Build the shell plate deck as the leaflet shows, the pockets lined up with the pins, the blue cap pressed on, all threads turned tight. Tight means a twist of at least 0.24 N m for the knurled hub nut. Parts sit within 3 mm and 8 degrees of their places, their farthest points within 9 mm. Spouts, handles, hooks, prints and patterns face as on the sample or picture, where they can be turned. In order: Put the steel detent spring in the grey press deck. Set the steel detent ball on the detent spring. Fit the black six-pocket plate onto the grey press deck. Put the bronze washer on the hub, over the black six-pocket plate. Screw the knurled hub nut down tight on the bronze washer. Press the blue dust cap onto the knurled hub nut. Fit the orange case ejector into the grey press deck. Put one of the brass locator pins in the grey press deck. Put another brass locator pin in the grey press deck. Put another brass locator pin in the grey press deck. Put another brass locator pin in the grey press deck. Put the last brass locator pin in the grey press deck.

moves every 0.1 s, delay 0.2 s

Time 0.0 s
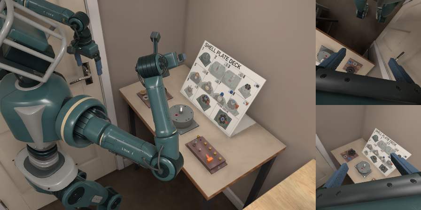C543 R506635452527549583592461493110e503673370 L422669488501600500418501557110e351597504

hold
B500499500
B500496499
B500492499
B500487498
B500483498
B500480497
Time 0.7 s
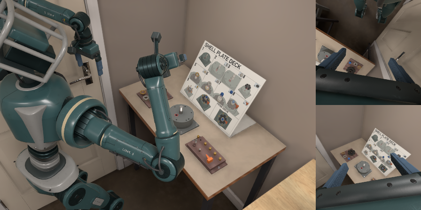C543 R507635451527549583592461492110e506673367 L424669486501600500418501557110e354597502

B500476497
B500473496
B500470496
B500468496
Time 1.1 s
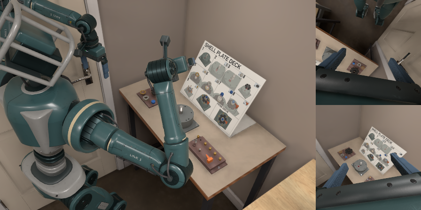C543 R515635444528549583592461492110e513673360 L432669480501600500418501558110e363597496

B500466495
B500465495
B500463495
B500462495
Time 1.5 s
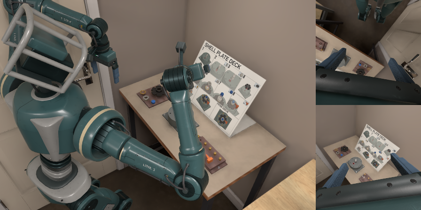C543 R528635434529549582592461490110e525673350 L445669471501600500419501559110e376597488

B499462494
B499463495
B500464495
B500465495
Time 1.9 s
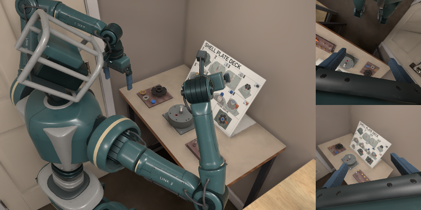C543 R541635421531549582592461489110e537673338 L460669461501600500420501560110e390597478

B500466495
B500468496
B500471496
B500474496
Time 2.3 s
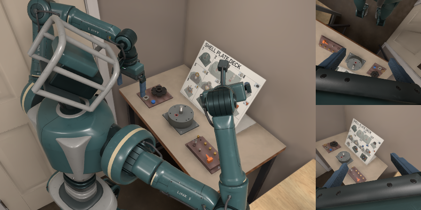C543 R554635410532549581591461487110e548673327 L473669451501600500421501561110e403597470

B500477497
B500480497
B500484498
B500488498
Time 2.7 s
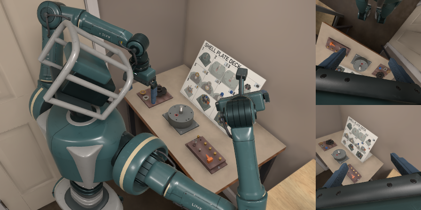C543 R563635402533549581591461486110e555673319 L482669443501600500422501562110e412597464

B500493499
B500497499
hold
hold
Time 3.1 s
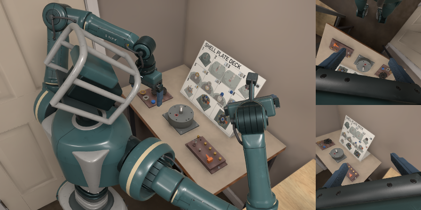C543 R567635399533549581591461486110e558673317 L486669440501600500422501563110e416597461

hold
hold
L502505501497494499500e501504509
L504511502494487498500e501510521
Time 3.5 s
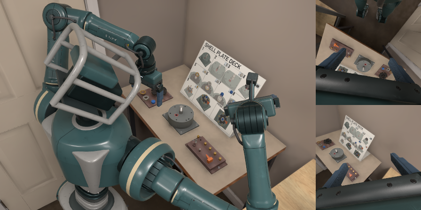C543 R566635399533549581591461486110e558673317 L486669440501600500422501563110e415597462

L508521505488478496500e501517531
L511528507484470494500e497518530
L512532510482466494500e494515524
L513532512483466494500e493512519
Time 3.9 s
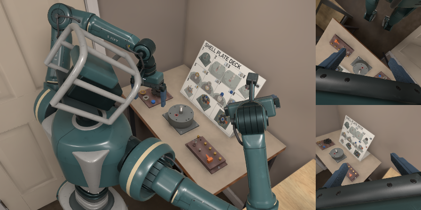C543 R566635399533549581591461486110e558673317 L490679443512598482405516527110e415603473

L516529516484468494500e496512518
L518526519485471495500e499514517
L520528524484470494500e500516518
L520530528484468494500
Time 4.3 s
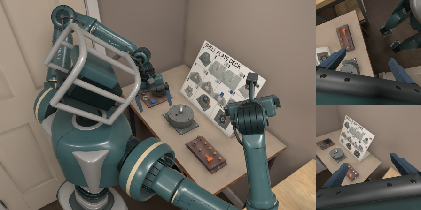C543 R566635399533549581591461486110e558673317 L496690449529591469405524482110e414609481

L516527527486472495500
L511522522489478496500
L506514516493485497500
L503509509496491498500
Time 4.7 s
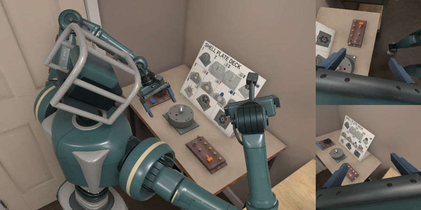C543 R566635399533549581591461486110e558673317 L503702460549580466423521440110e414617489

L501504504
hold
hold
hold
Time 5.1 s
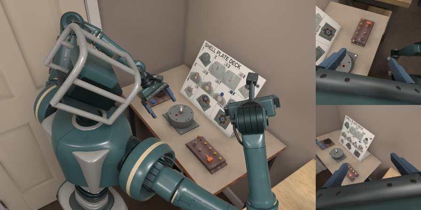C543 R566635399533549581591461486110e558673317 L504704462553578467429520433110e414619490

Le499502502
Le496509507
Le493515512
L500500500e492519514
Le492521515
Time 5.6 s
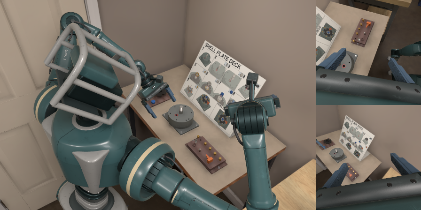C543 R566635399533549581591461486110e558673317 L504704462553578467429520433110e412622493

L500501500e492524515
L500501500e493526515
Le493529515
Le493531514
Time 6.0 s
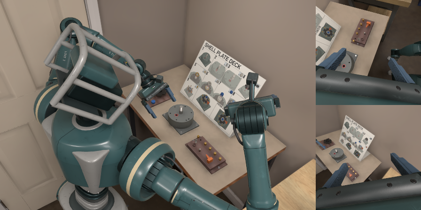C543 R566635399533549581591461486110e558673317 L504704462553578467429521433110e408633500

L500501499e494535513
L500501499500500501500e496537512
Le497537510
Le498538508
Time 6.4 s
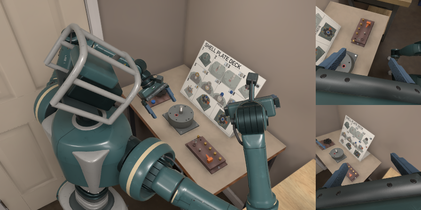C543 R566635399533549581591461486110e558673317 L504704462553578468429521433110e406647505

L500500499e499540506
Le502538503
Re499500498 L500501499e502538501
Le504539499
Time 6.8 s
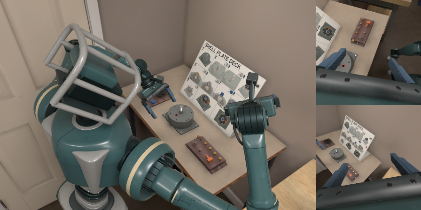C543 R566635399533549581591461486110e558673317 L504704462553579468429520433110e406664508

L500500498e505540497
Le508540494
Le509540492
L501500499e511540489
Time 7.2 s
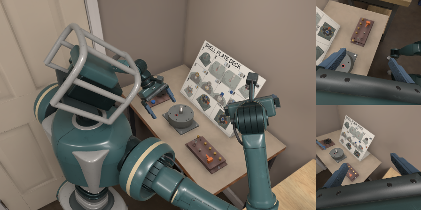C543 R566635399533549581591461486110e558673316 L504704462553579468429521433110e408682507

L501500499500501500500e514540486
Le514536485
L500500500500500500500
Le503507496
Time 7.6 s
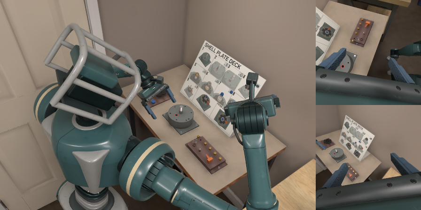C543 R566635399533549581591461486110e558673316 L504704462553578468429521433110e413699501

hold
hold
hold
L504502502498496499500
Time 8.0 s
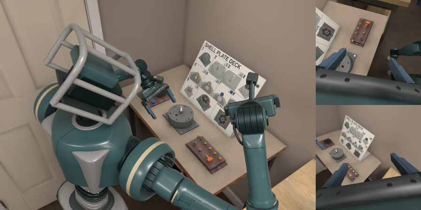C543 R566635399533549581591461486110e558673316 L504704462553578468429521433110e414700500

L507504505495491499500
L509506508494488498500
L510508510493486497500
L509511510492485497500
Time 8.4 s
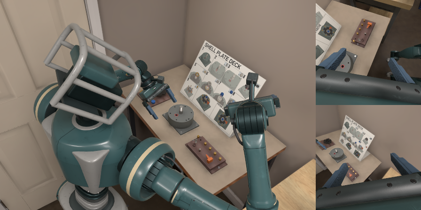C543 R566635399533549581591461486110e558673316 L506705464557576469435518426110e413703499

L509513510492485498500
L507514511493485498500
L505515511493485497500
L503517510493485497500
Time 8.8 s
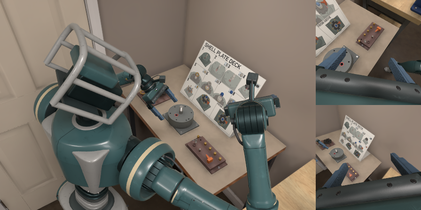C543 R566635399533549581591461486110e558673316 L510711469567570475457509410110e409708496

L502518510493487498500
L502514507495490498500
L501509505497493499500
L500505502
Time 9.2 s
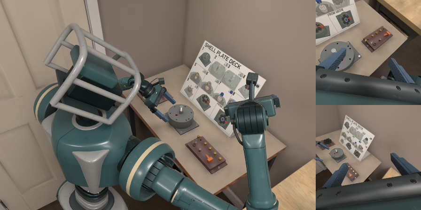C543 R566635399533549581591461486110e558673316 L512718473574565482475501403110e404714493

hold
hold
hold
L504502498500500500460
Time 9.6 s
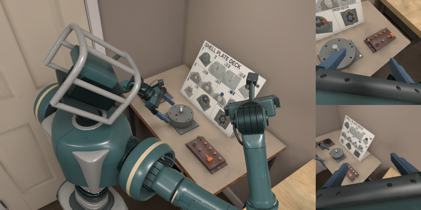C543 R566635399533549581591461486110e558673316 L512719474575564483478500403110e403715492

L510506495500500499460
L518512489500499499460
L526517484500499500460
L533521481500499500460
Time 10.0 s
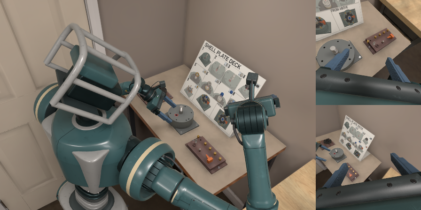C543 R566635399533549581591461486110e558673316 L517723471575564483478500402081e406717490

L536524479500499499460
L535525479500499499460
L532524482500499499467
L525521486
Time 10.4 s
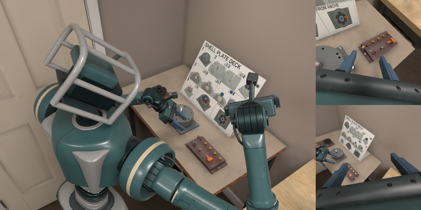C543 R566635399533549581591461486110e558673316 L533733462576563484480500402045e420722484

L518518490500499500500
L512513495
L506509498
L502504499
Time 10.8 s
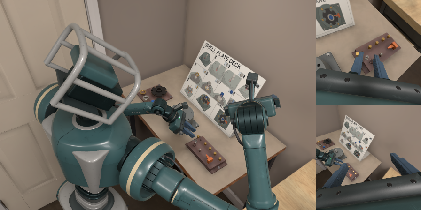C543 R566635399533549581591461486110e558673316 L540740458576563485481500402026e427724478

hold
hold
L502505500
L504510500500500499500
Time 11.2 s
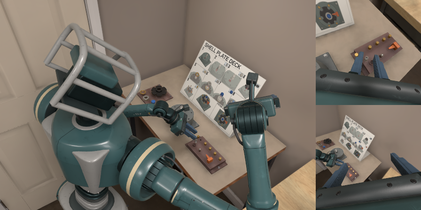C543 R566635399533549581591461486110e558673316 L541741458576563485481500402026e427724478

L506513499
L506513499
L505510499
L503506499
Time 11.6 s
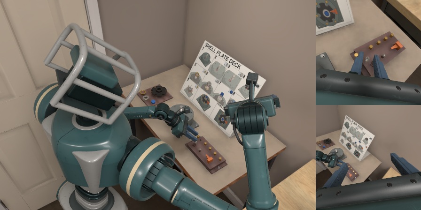C543 R566635399533549581591461486110e558673316 L543746458577563485481500402026e428726476

L501503500
hold
hold
L500500500500499500474
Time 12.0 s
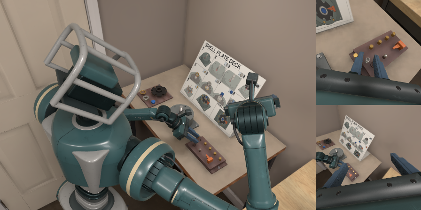C543 R566635399533549581591461486110e558673316 L544747458577562485481500402026e428726475

hold
hold
hold
hold
hold
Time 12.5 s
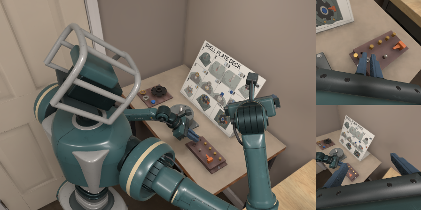C543 R566635399533549581591461486110e558673316 L544747458577562485481500402009e428726475

L500499500
L500495500
L499489501
L496482508500498500500
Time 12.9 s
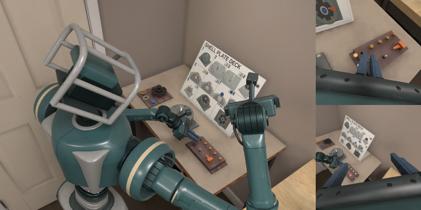C543 R566635399533549581591461486110e558673316 L544747458577562485481500402008e428726475

L492476516500496500500
L486474525500494500500
L481474532500492500500
L479477537500492500500
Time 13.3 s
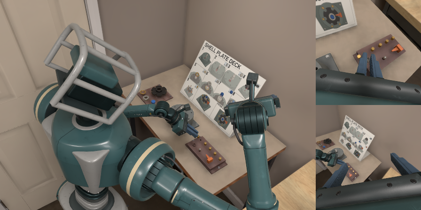C543 R566635399533549581591461486110e558673316 L541738462577562489485500401009e426724479

L478481539500492500500
L477486541500492500500
L477491540500492500500
L479501537500493500500
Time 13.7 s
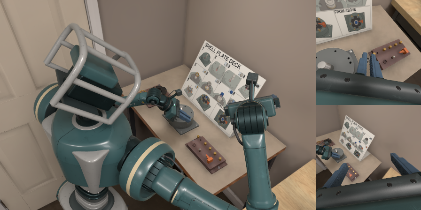C543 R566635399533549581591461486110e558673316 L531729479578562498498500400009e417720486

L482511531500494500500
L488518521500494500500
L493520511500495500500
L497516505
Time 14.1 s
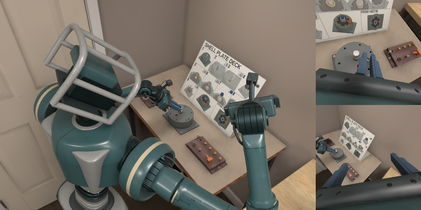C543 R566635399533549581591461486110e558673316 L522730494578562506508500400009e408720487

L499511502500499500500
L500505500500499500500
hold
hold
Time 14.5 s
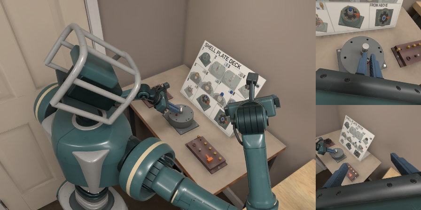C543 R566635399533549581591461486110e558673316 L521737496578562509512499401009e406722486

L500500500
hold
L500502500
L501504500
L501508500
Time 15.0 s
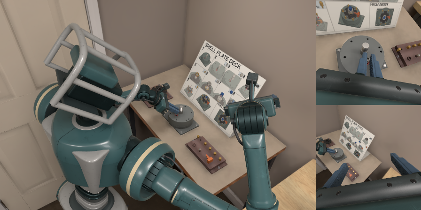C543 R566635399533549581591461486110e558673316 L521737496578562509512499401009e406722486

L500510500
L499508500
L500505500
hold
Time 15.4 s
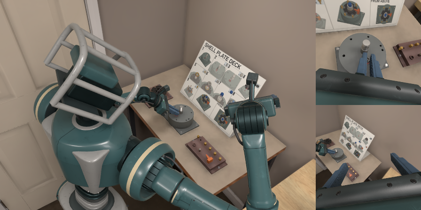C543 R566635399533549581591461486110e558673316 L522740496578562509512499401009e406723485

hold
hold
L500500500500500500510
L500500500500500500509
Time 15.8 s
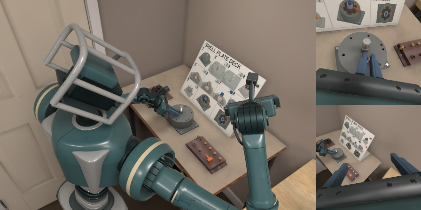C543 R566635399533549581591461486110e558673316 L522741496578562509512500401010e406723484

hold
hold
L499497500
L497493500
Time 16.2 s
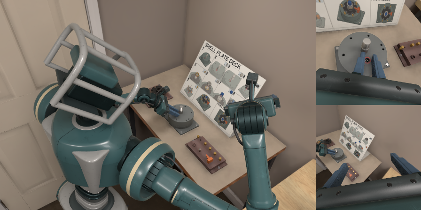C543 R566635399533549581591461486110e558673316 L522741496578562509512500401018e406723484

L497488495500501500508
L499484485500503500500
L504485473500504501500
L512490460500506500500
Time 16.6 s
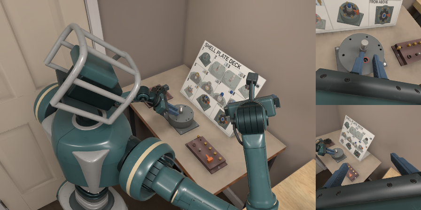C543 R566635399533549581591461486110e558673316 L521736493578562508510500401026e405722485

L518495453500507500500
L521500452500507500500
L522503452500507500500
L523505453500507500500
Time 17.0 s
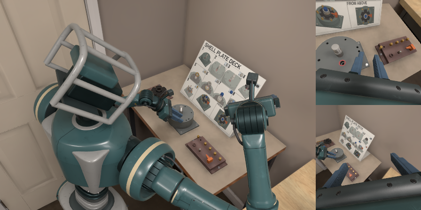C543 R566635399533549581591461486110e558673316 L529734471578562499499500400026e414725482

L523507455500507500500
L522509459500507500500
L519510466500506500500
L515510473500505500500
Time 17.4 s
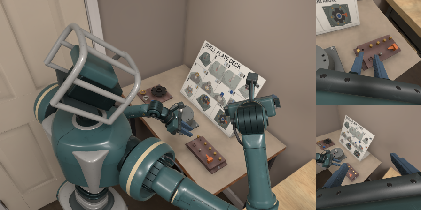C543 R566635399533549581591461486110e558673316 L538737454578563492490500400026e426727475

L511510482500503500500
L507508490500502500500
L504505496
hold
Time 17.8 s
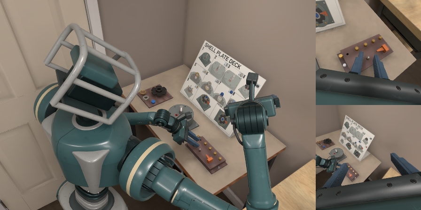C543 R566635399533549581591461486110e558673316 L543741445577563488485500401026e431728470

L500500500
hold
hold
L502506499
L505511499
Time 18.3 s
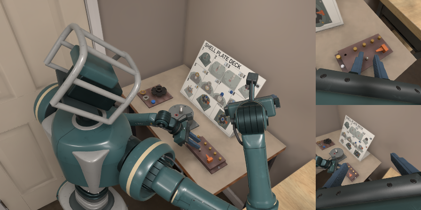C543 R566635399533549581591461486110e558673316 L544742445577563488485500401026e431728470

L506514498
L506514498
L505511499500500499500
L503507500
